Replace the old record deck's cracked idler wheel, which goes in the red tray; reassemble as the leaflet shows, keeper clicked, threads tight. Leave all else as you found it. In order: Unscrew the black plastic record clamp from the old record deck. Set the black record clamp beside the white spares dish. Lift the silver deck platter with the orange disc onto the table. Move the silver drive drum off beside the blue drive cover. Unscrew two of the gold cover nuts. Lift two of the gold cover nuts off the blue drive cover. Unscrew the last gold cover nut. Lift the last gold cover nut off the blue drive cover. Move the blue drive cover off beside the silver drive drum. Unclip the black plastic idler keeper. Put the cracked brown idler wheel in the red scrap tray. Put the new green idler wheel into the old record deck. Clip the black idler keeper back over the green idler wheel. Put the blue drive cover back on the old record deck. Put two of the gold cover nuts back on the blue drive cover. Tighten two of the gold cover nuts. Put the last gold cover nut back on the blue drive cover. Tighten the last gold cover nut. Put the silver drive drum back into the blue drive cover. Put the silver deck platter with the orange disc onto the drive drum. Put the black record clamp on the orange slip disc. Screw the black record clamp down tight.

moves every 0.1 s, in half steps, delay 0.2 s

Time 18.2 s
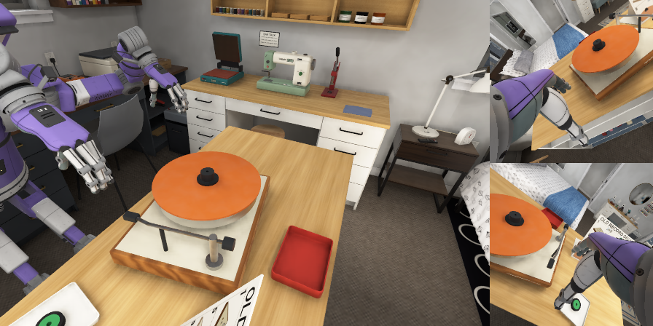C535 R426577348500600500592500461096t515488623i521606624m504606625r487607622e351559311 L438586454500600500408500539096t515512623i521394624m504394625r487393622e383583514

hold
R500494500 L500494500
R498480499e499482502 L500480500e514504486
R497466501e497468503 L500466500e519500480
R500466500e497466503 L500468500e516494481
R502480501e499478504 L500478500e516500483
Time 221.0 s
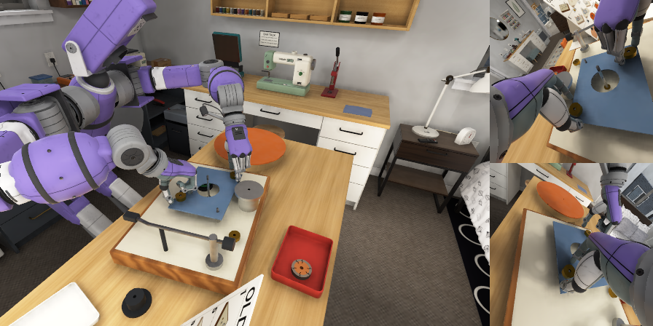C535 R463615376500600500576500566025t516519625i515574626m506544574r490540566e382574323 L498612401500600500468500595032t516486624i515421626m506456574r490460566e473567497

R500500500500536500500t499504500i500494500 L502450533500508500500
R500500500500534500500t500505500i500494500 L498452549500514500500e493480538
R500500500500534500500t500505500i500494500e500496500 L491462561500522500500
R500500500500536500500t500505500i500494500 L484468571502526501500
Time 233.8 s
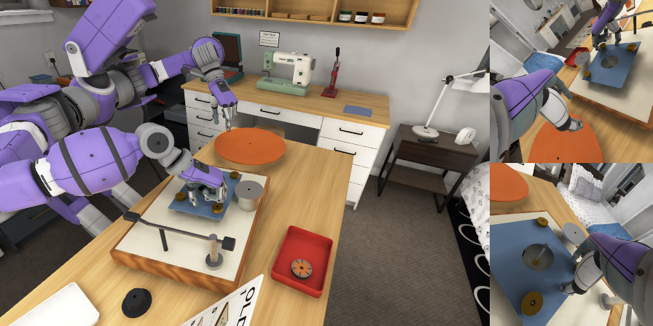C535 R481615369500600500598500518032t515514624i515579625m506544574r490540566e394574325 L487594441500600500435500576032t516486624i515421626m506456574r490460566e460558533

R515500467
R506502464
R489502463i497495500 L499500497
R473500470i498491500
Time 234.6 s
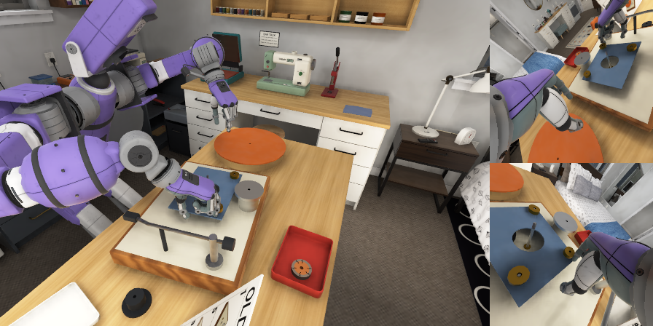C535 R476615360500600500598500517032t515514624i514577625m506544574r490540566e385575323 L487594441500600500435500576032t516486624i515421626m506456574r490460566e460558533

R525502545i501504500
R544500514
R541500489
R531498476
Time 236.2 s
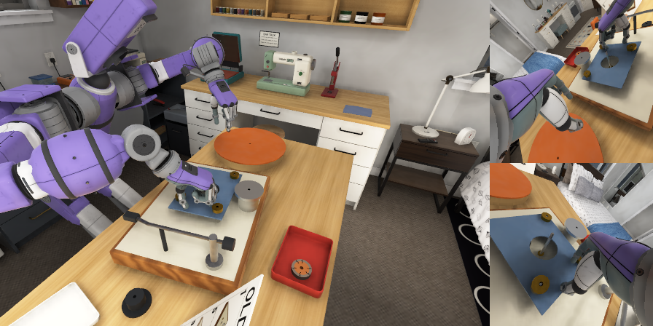C535 R479615368500600500598500518030t515514624i516575625m506544574r490540566e391574325 L487594441500600500435500576032t516486624i515421626m506456574r490460566e460559533

R517500468i498505500
R506502459i497504500
R489502463
R473500470i498493500
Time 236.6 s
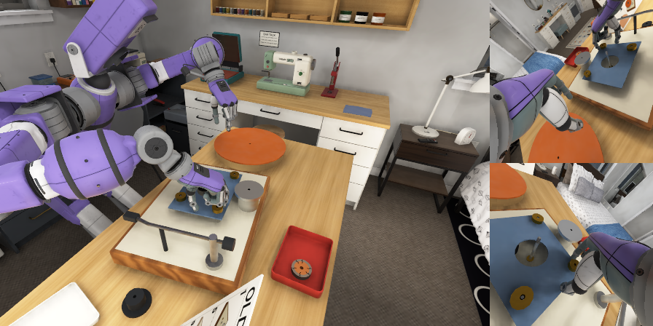C535 R484615364500600500598500519036t515514624i515586625m506544574r490540566e393574325 L487594441500600500435500576032t516486624i515421626m506456574r490460566e460558533

R457500483i499491500
R448500501i501488500
R462500534i502488500
R490500556i502496500
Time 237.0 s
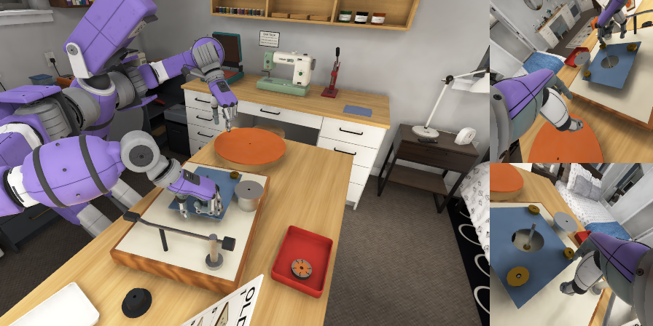C535 R476615360500600500598500517033t515514624i513580625m506544574r490540566e385575323 L487594440500600500435500576032t516486624i515421626m506456574r490460566e460559533

R523502546i501501500
R544502514i500503500
R543500489i500503500e531492508
R529500475
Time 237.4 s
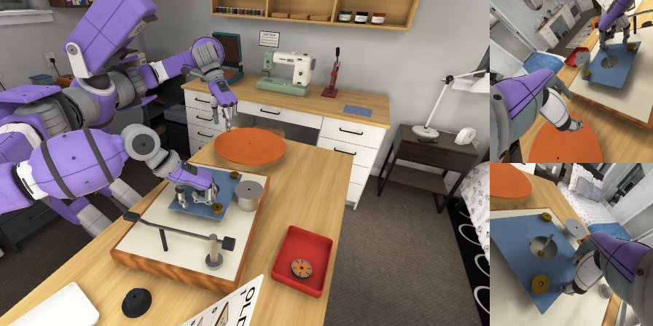C535 R479615368500600500598500518031t515514624i515576625m506544574r490540566e392575325 L487594441500600500435500576032t516486624i515421626m506456574r490460566e460558533

R515500467
R505502461i497502500
R489502463
R474500468i498493500
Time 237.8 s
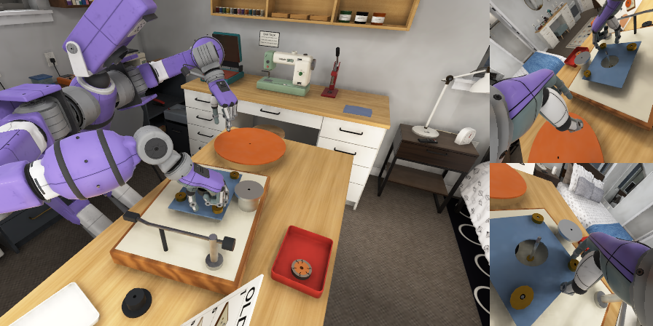C535 R484615364500600500598500519036t515514624i516586625m506544574r490540566e393574325 L487594441500600500435500576032t516486624i515421626m506456574r490460566e460558533

R457500483i499490500
R447500502i501488500
R462500536i502489500
R490500556i501497500
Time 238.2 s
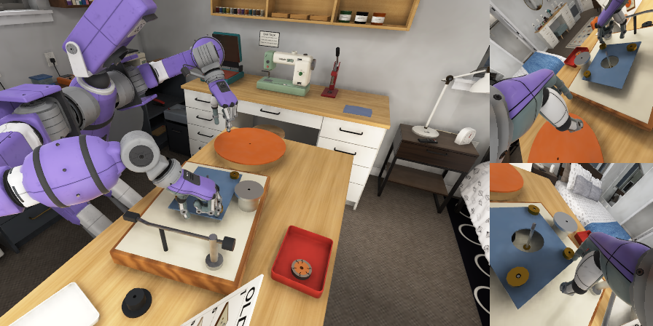C535 R476615360500600500598500517033t515514624i513579625m506544574r490540566e385575323 L487594440500600500435500576032t516486624i515421626m506456574r490460566e460558533

R524502542i501502500
R543502515
R541500490
R531500476i499504500e512496503
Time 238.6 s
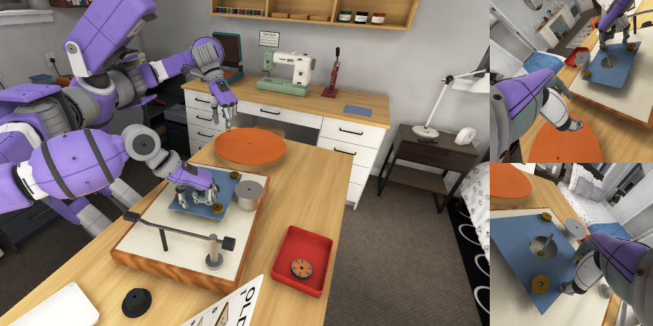C535 R479615368500600500598500518031t515514624i516576625m506544574r490540566e392575325 L487594441500600500435500576032t516486624i515421626m506456574r490460566e460558533

R518500466e500494500
R505500461i497504500
R489502463i497497500
R474502468i498493500
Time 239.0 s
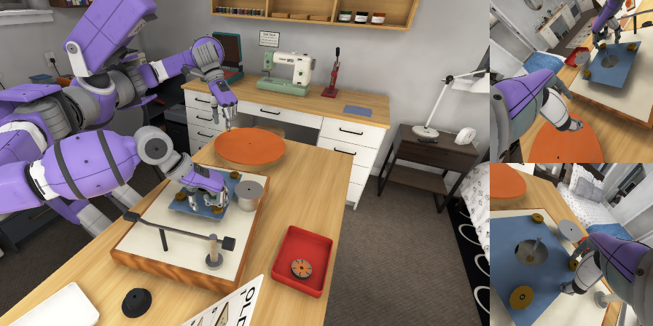C535 R484615364500600500598500518036t515514624i516586625m506544574r490540566e393574325 L487594441500600500435500576032t516486624i515421626m506456574r490460566e460558533

R457500485i499490500
R445500502i501489500
R462500534i502489500
R492500557i502497500
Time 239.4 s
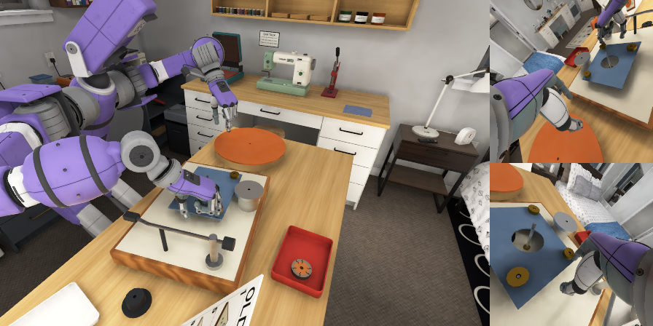C535 R476615360500600500598500517033t515514624i513580625m506544574r490540566e385575323 L487594440500600500435500576032t516486624i515421626m506456574r490460566e460558533

R523502544i501501500
R543502515i500503500
R541500489i500502500
R529500475e512494503
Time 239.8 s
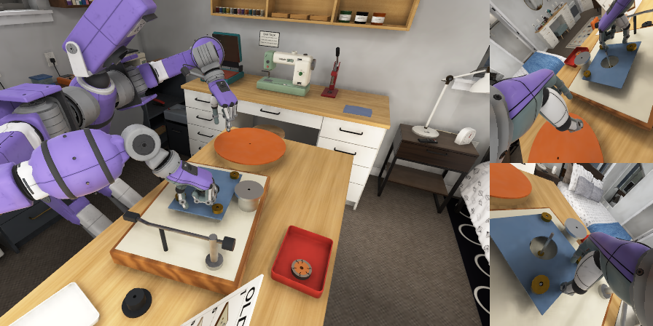C535 R479615368500600500598500518031t515514624i515576625m506544574r490540566e392575325 L487594441500600500435500576032t516486624i515421626m506456574r490460566e460558533

R517500468i498504500
R505500461i497504500
R490500461i497498500
R475502466i498494500
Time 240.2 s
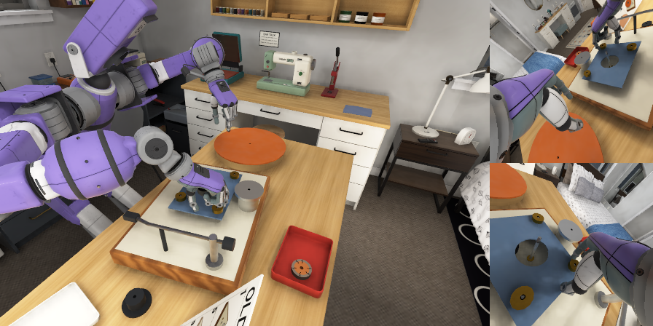C535 R484615364500600500598500519036t515514624i516586625m506544574r490540566e393574325 L487594441500600500435500576032t516486624i515421626m506456574r490460566e460558533

R465500475i499490500
R461500480i501489500
R475500488i502493500
Ri501500500
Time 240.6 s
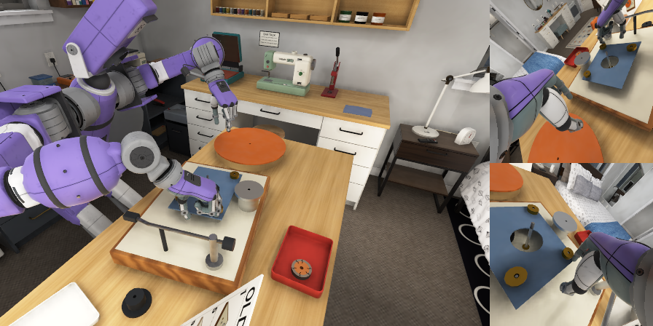C535 R478615358500600500598500518032t515514624i513579625m506544574r490540566e386575323 L487594441500600500435500576032t516486624i515421626m506456574r490460566e460558533

Ri501502500
hold
R497500503
R485500520
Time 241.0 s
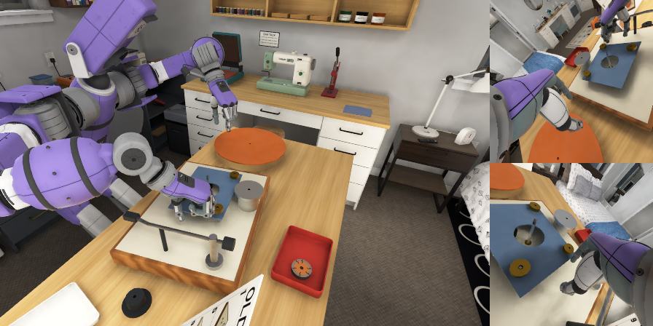C535 R477615358500600500598500518032t515514624i515579625m506544574r490540566e385575323 L487594441500600500435500576032t516486624i515421626m506456574r490460566e460558533

R477500536
R489500548
R509500551
R532500532
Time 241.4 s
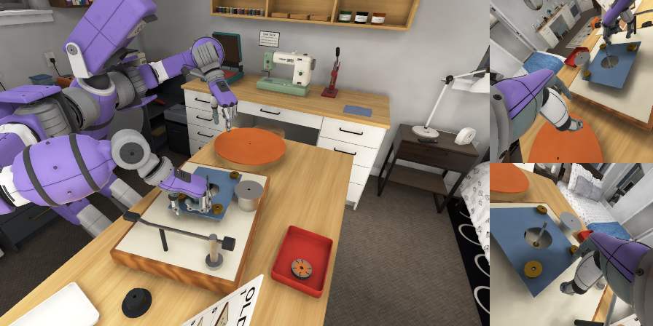C535 R474615364500600500598500517032t515514624i515579625m506544574r490540566e385575323 L486594441500600500435500576032t516486624i515421626m506456574r490460566e460558533

R545500507e541492510
R542500487
R529500475
R515502467
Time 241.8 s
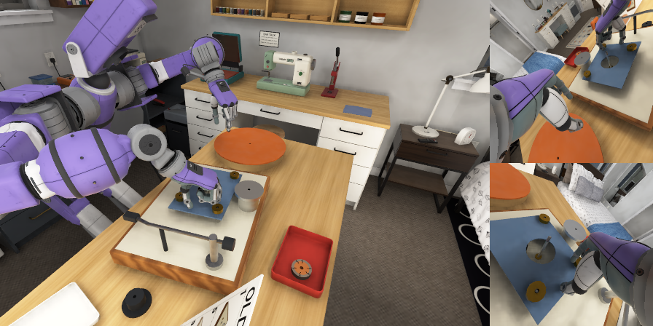C535 R481615368500600500598500518032t515514624i516578625m506544574r490540566e393574325 L487594441500600500435500576032t516486624i515421626m506456574r490460566e460558533

R504502463
R489502463i497496500
R473502470i498492500
R455500484i499490500
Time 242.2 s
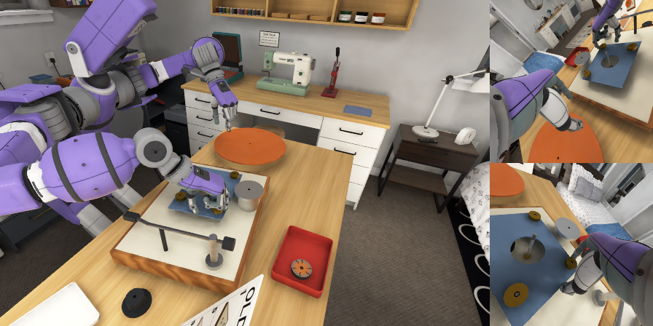C535 R483615362500600500598500518036t515514624i515587625m506544574r490540566e392575325 L487594441500600500435500576032t516486624i515421626m506456574r490460566e460558533

R447500502i501488500
R463500537i502490500
R494500558i501499500
R533500548i501503500
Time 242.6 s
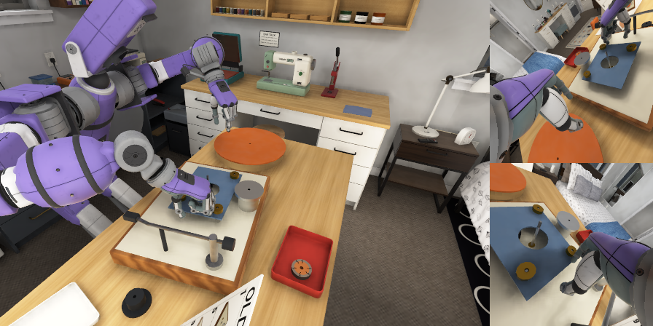C535 R475615363500600500598500517031t515514624i514576625m506544574r490540566e385575323 L486594441500600500435500576032t516486624i515421626m506456574r490460566e460558533

R557500519e557492514
R549500492e537492511
R526500472
R507502466
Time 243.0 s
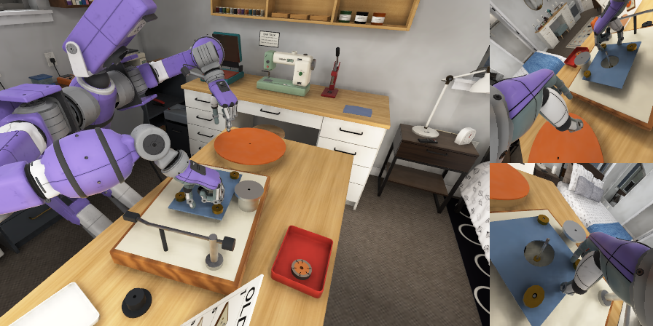C535 R483615368500600500598500518032t515514624i515579625m506544574r490540566e395574326 L487594441500600500435500576032t516486624i515421626m506456574r490460566e460558533

R497502464
R486500466
R473500472i499494500
R452500485i499493500
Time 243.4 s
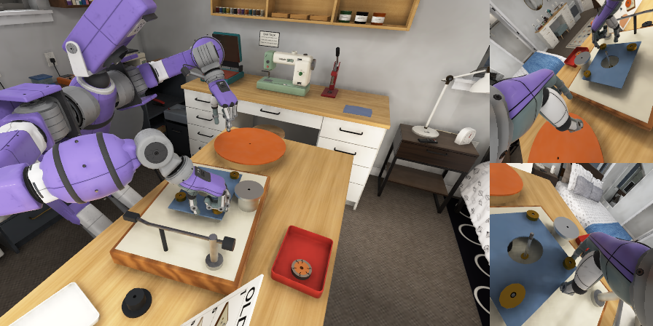C535 R484615361500600500598500518035t515514624i515584625m506544574r490540566e392575325 L487594441500600500435500576032t516486624i515421626m506456574r490460566e460558533

R439500506i500492500
R462500547
R498500575i501500500
R535502553i501502500e552492510
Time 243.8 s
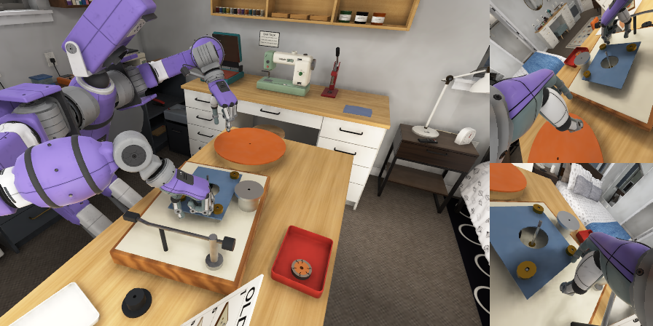C535 R474615363500600500598500517032t515514624i514577625m506544574r490540566e385575323 L486594441500600500435500576032t516486624i515421626m506456574r490460566e460558533

R556500510e554490515
R548498478
R529500466
R510504465
